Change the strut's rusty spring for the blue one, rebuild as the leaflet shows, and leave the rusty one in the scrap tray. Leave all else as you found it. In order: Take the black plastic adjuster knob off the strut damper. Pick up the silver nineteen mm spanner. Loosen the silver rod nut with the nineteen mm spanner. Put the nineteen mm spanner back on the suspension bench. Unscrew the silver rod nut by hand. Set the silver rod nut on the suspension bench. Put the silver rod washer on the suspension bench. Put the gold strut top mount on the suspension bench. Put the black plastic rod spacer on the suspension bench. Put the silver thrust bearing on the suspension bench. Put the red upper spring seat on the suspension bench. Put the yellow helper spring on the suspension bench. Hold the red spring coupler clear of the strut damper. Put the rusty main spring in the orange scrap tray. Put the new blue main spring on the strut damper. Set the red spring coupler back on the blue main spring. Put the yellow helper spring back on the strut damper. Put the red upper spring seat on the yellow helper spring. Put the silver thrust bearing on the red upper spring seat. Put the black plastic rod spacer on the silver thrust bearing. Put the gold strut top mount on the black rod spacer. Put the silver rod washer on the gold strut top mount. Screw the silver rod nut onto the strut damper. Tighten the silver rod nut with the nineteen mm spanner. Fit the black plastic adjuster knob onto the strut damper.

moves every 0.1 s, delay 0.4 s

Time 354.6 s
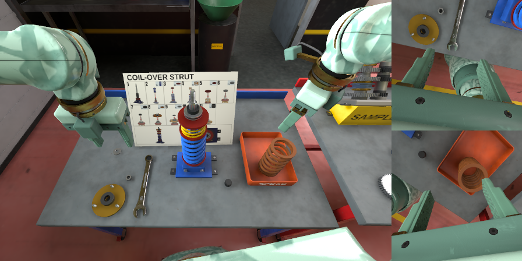C553 R561585321492599507564500577070e626523278 L451590303500600500600500500062e387520273 E490553

L474546488
L474546488
L474546488
L478541490
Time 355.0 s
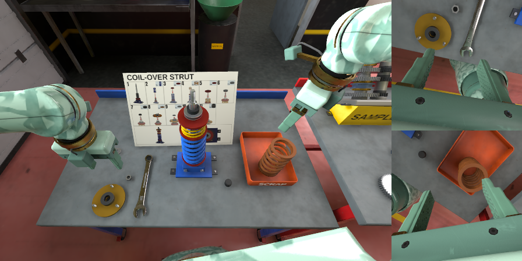C553 R561585321492599507564500577070e626523278 L439609298500600500600500500062e379534265 E490553

L485534493
L491529496
L496526498
L499518499
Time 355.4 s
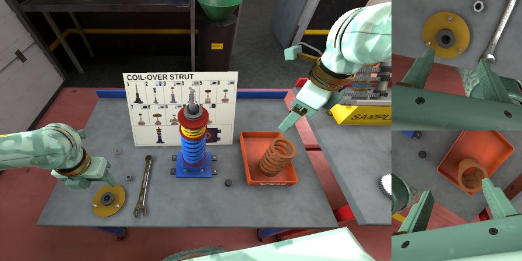C553 R561585321492599507564500577070e626523279 L428629293500600500600500500062e374545257 E490553

hold
L500501500
hold
hold
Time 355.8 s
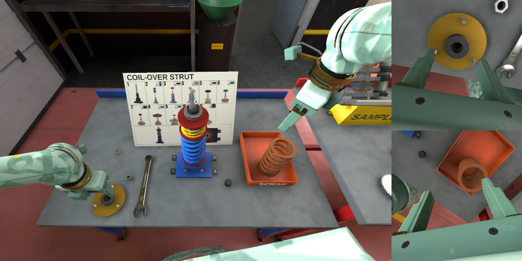C553 R561585321492599507564500577070e626523279 L424643291500600500600500500062e373552254 E490553

L500504500
L500512499
L501517499
L501518500
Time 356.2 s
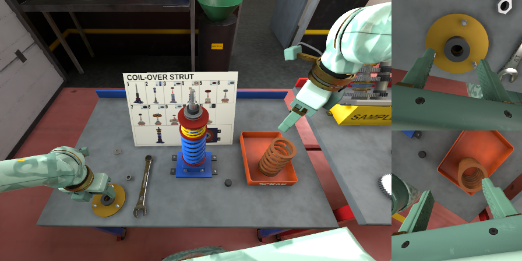C553 R561585321492599507564500577070e626523279 L424645291500600500600500500062e374553255 E490553

L500516500
L500515500
L500510500
hold
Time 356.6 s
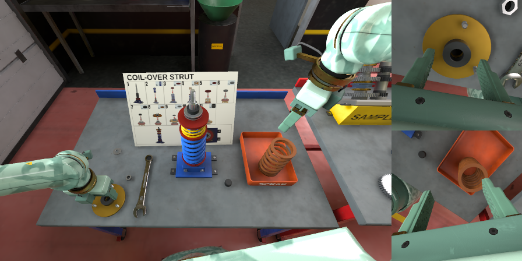C553 R561585321492599507564500577070e626523279 L424651291500600500600500500062e376556256 E490553

L500500499
L500500499500500500460
L500500499500500500460
L500500500500500500460
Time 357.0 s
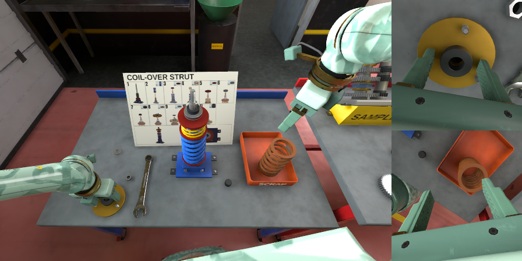C553 R561585321492599507564500577070e626523278 L424656291500600500600500500062e377559256 E490553

L500500500500500500490
L500497500500500500490
L500487500500500500490
L501474501
L506459502e494477501
L512450505
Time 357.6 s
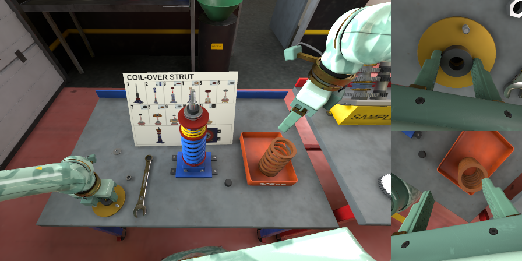C553 R561585321492599507564500577070e626523279 L424656291500600500600500500043e377559256 E490553

L519448508
L524450511
L527451512
L528451512
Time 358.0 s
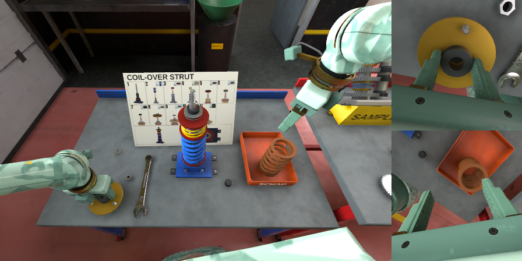C553 R561585321492599507564500577070e627523279 L425646291500600500600500500043e375554256 E490553

L528451512
L527451512
L527451512
L527451512
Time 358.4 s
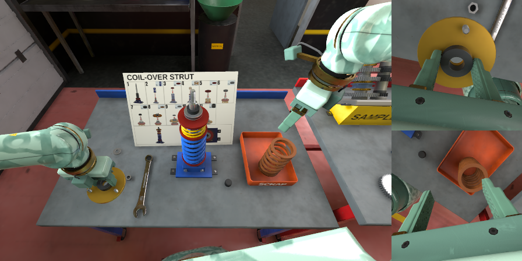C553 R561585321492599507564500577070e626523278 L434625295500600500600500500043e376544261 E490553

L528451512
L528451512
L529452512
L529453512
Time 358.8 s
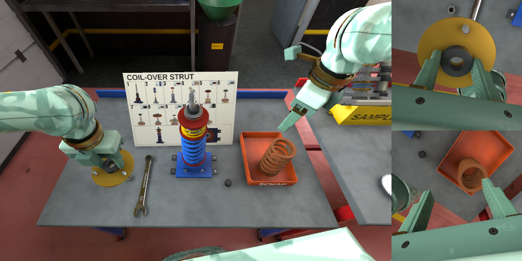C553 R561585321492599507564500577070e626523278 L446603301500600500600500500043e385528272 E490553

L530455513
L531455514
L533457514
L535459515
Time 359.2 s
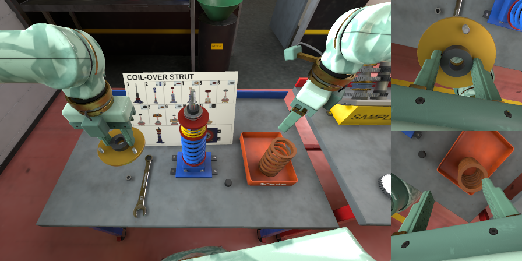C553 R561585321492599507564500577070e626523278 L458583306500600500600500500043e395514278 E490553

L538463516
L541469518
L543479519
L542488518
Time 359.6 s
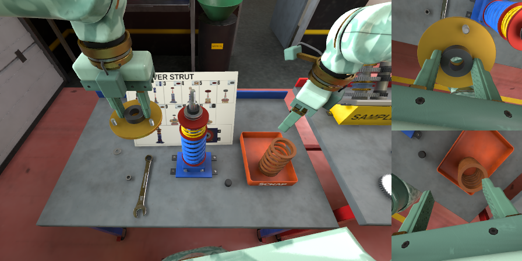C553 R561585321492599507564500577070e626523278 L470567312500600500600500500043e405505281 E490553

L535497515
L525504511
L513512507
L504516503
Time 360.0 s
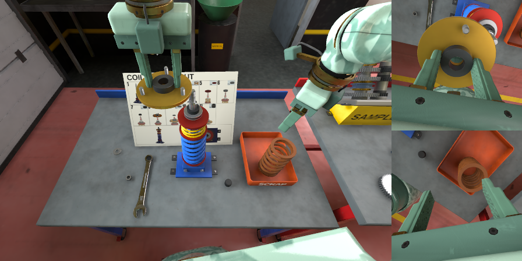C553 R561585321492599507564500576070e626523279 L489553320499600499600501500043e429498286 E490553

L500511500
L499503500
L500499499
hold
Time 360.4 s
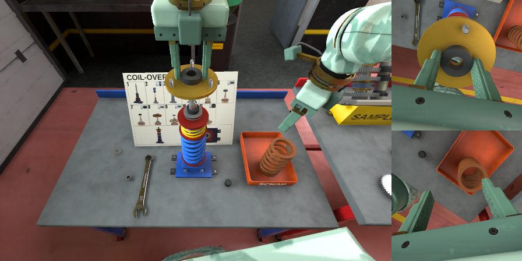C553 R561585321492599507564500577070e626523278 L498555324500600500600500500043e437500288 E490553

hold
L499500500
L499506500
L500514500
L500523500
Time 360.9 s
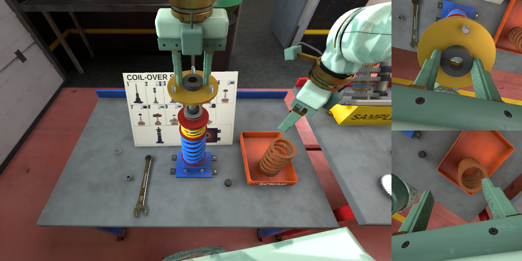C553 R561585321492599507564500577070e626523278 L499559325500600500600500500043e437502289 E490553

L500528500
L499525499
L500518499
L500511499
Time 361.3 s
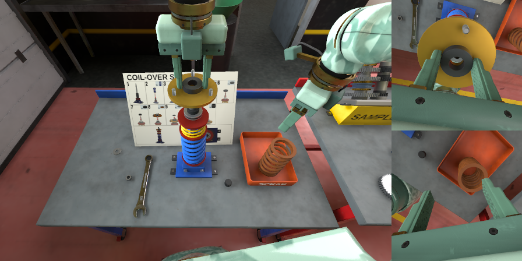C553 R561585321492599507564500577070e626523278 L499562325500600500600500500043e436504289 E490553

L500507499
hold
L499502500
hold
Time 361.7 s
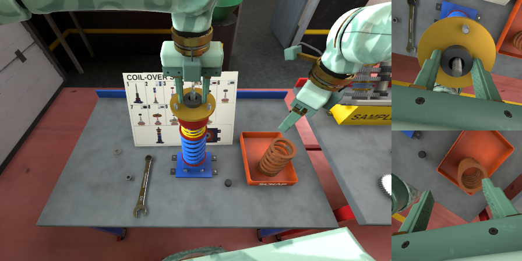C553 R561585321492599507564500577070e626523278 L498573325500600500600500500043e435510292 E490553

hold
L500499500
hold
hold
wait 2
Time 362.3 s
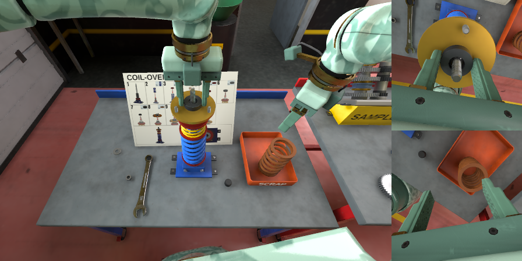C553 R561585321492599507564500577070e626523279 L499574325500600500600500500043e435511292 E490553

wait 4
L500499499500500500518
hold
hold
L500500500
L500495500
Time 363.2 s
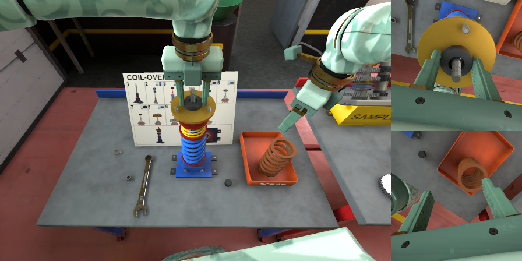C553 R561585321492599507564500577070e626523278 L499574325500600500600500500043e435511292 E490553

L499485499
L499473499
L499463499
L494464500
